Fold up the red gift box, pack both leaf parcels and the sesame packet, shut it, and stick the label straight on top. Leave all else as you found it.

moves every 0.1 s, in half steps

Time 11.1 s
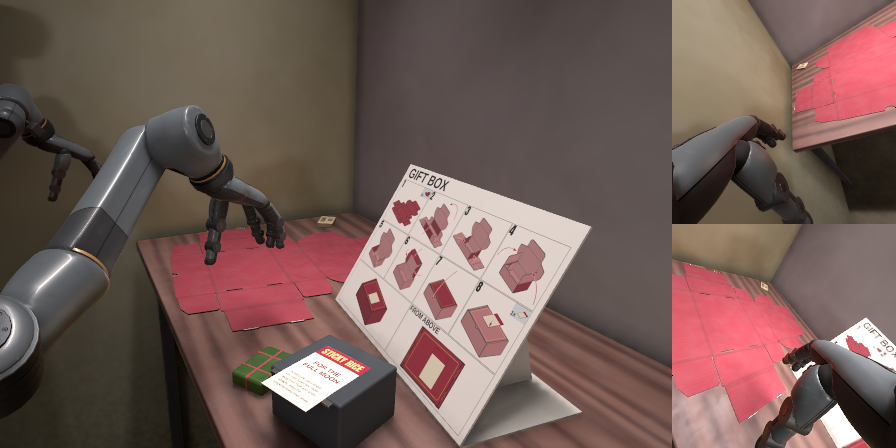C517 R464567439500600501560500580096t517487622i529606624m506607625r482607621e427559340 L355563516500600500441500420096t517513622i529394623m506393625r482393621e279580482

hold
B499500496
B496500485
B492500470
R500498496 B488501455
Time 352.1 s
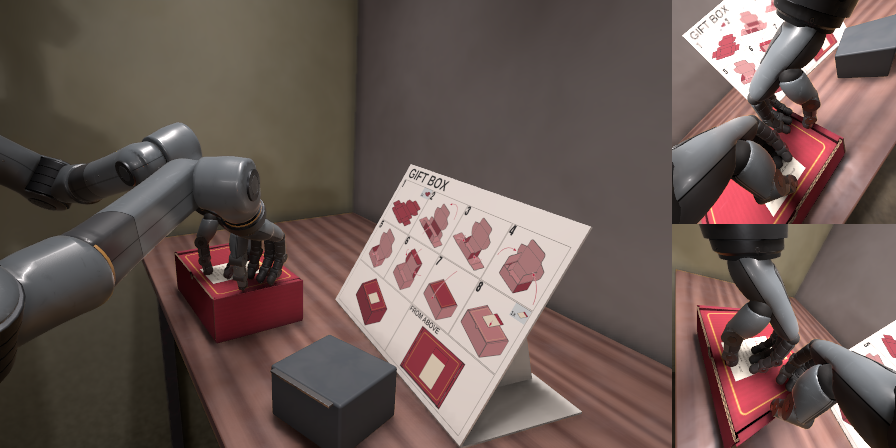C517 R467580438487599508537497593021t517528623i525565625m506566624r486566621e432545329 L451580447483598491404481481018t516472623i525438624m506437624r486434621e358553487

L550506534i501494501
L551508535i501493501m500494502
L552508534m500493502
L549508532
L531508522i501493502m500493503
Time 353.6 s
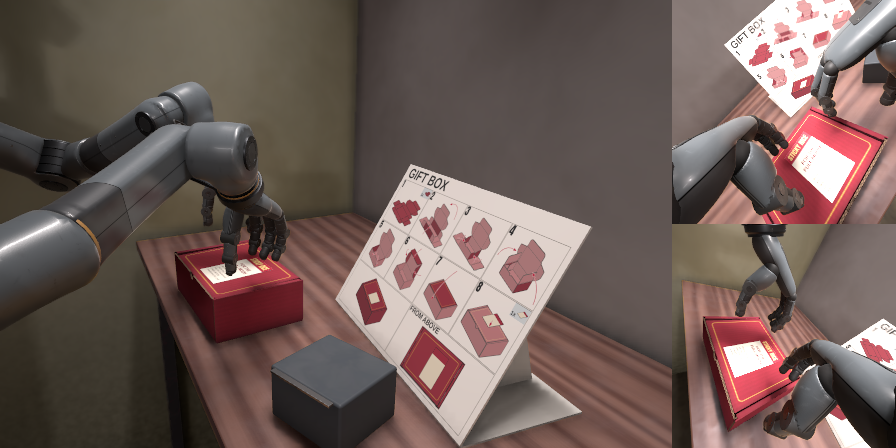C517 R468567429486599508538498593061t517508623i527586625m506586624r484587621e432539322 L451563466483598491404481481063t516492624i527413625m506412624r484415621e358545494

R507458451t500499500 L433454543
R505462457 L436456542m500501500
R500476475 L459472525
R500492491
L502500501
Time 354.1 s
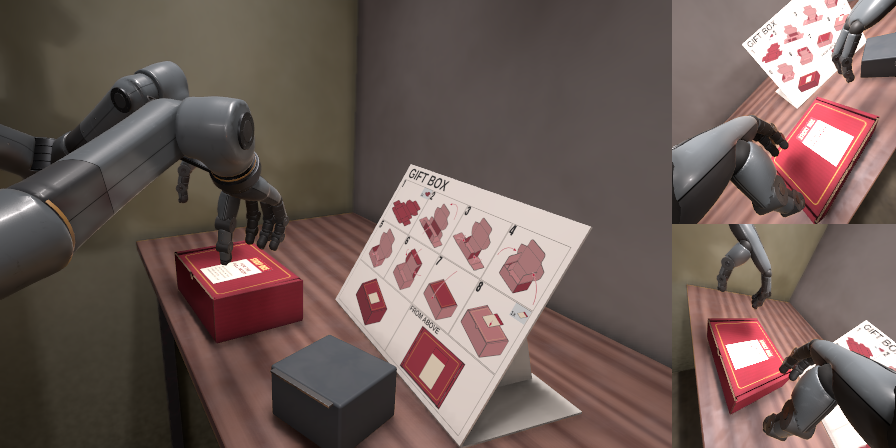C517 R469560422486599508538498593062t517507623i527586625m506586624r484586621e431534315 L440555472483598491404481481063t516493624i527414624m506414624r484414621e349545501

hold
hold
hold
hold
hold
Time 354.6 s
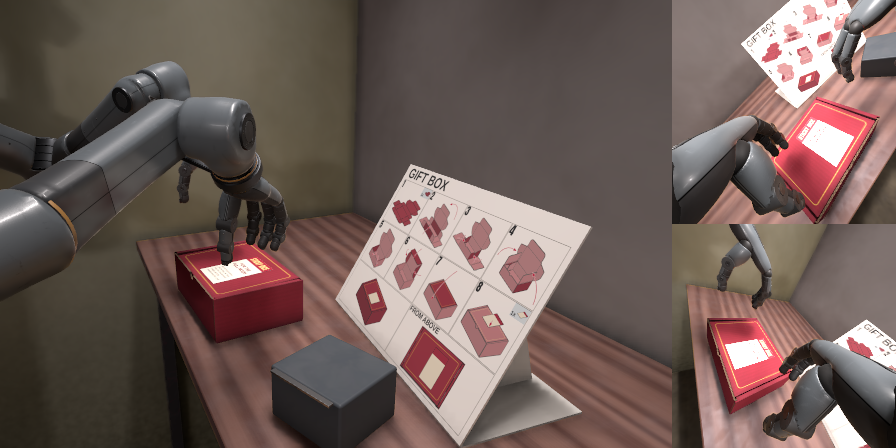C517 R469560422485599508538498593062t517507623i527586625m506586624r484586621e431534315 L440555472482598491404481481063t516493624i527414624m506414624r484414621e349545501

hold
hold
hold
hold
hold
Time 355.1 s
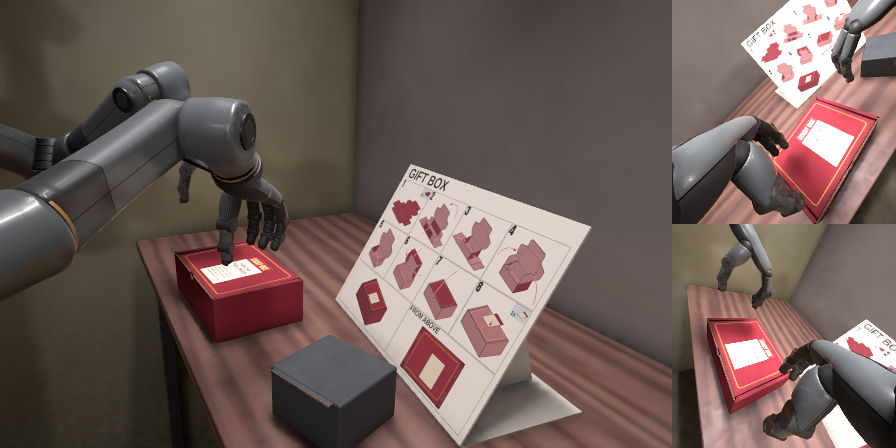C517 R469561422485599508538498593062t517507623i527586625m506586624r484586621e431534315 L440555472482598491404481481063t516493624i527414624m506414624r484414621e349545501

hold
hold
hold
hold
hold
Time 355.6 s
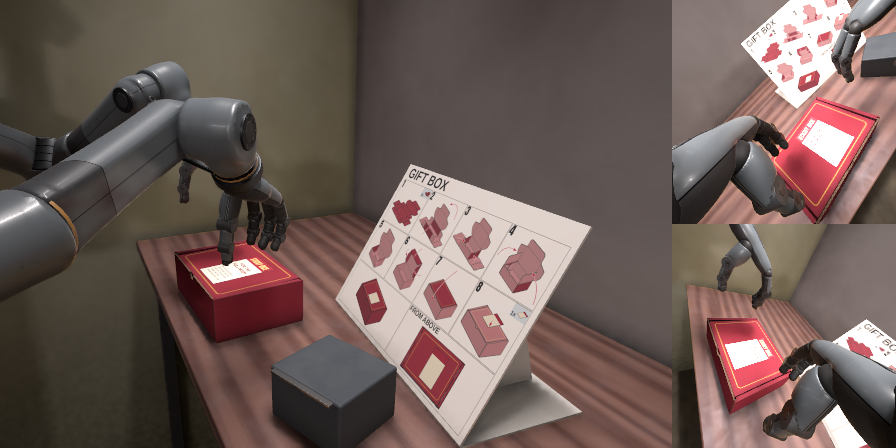C517 R469561422485599508538498593062t517507623i527586625m506586624r484586621e431534315 L440555472482598491404481481063t516493624i527414624m506414624r484414621e349545501

done
